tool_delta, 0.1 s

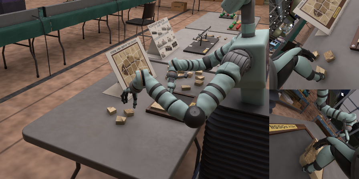R 216 729 1402, -9 98 -21, -30 -22 -93, 65, tips 12 0 104, 18 78 106, 4 78 105. L -10 668 1215, -1 100 1, 68 1 -74, 51, tips 13 -7 105, 18 -71 106, 3 -70 105. Base. Camera 771, 1 44 90, 100 -2 0

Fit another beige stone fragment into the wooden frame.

R500500498500500500501t500500500i500500500m500500500 L500500500500500500501t500501500i500500500m500500500 B500500500
